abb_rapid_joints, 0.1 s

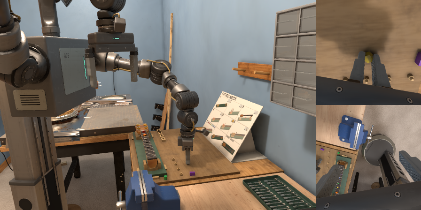R joints 152 39 -124 130 -68 41 -142, 382 -280 1343, 0 0 -100, -70 -72 0, 110. L joints 80 5 -116 64 -61 2 -29, 571 104 912, 0 0 -100, -1 -100 0, 13. Torso joints 905. Base. Camera 577 -877 1417, -13 96 -23, 99 13 -4
T_ROB_R: MoveAbsJ [152.2,39.4,-124.2,129.9,-68.1,41.0,-141.6], vmax, fine, tool0;
T_ROB_R: g_MoveTo 110.0;
T_ROB_L: MoveAbsJ [79.5,5.1,-115.8,63.6,-61.5,2.1,-29.1], vmax, fine, tool0;
T_ROB_L: g_MoveTo 13.3;
Set_torso [904.6];
Set_base [0.0,0.0,0.0];

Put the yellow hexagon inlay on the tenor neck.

T_ROB_R: MoveAbsJ [152.3,39.4,-124.1,129.9,-68.0,41.0,-141.5], vmax, fine, tool0;
T_ROB_L: MoveAbsJ [80.8,6.2,-114.9,66.6,-62.6,1.6,-27.7], vmax, fine, tool0;
T_ROB_L: g_MoveTo 0.3;
